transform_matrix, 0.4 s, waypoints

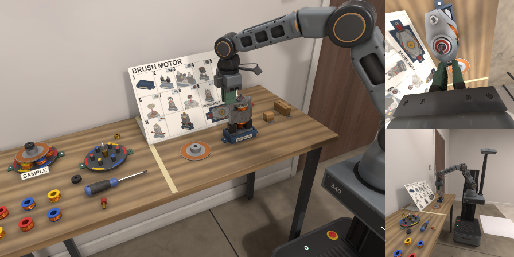R 352 -414 175, -1 1 -100, 9 100 1, 14. Base. Camera 777 345 634, -29 -78 -56, -92 39 -6
matrix: -0.996 0.088 -0.010 0.352 0.088 0.996 0.013 -0.414 0.011 0.012 -1.000 0.175; gripper: 0.014
base: 0.000 0.000 0.000

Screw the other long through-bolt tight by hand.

matrix: -0.660 -0.751 -0.011 0.347 -0.751 0.660 0.015 -0.403 -0.004 0.018 -1.000 0.173; gripper: 0.000
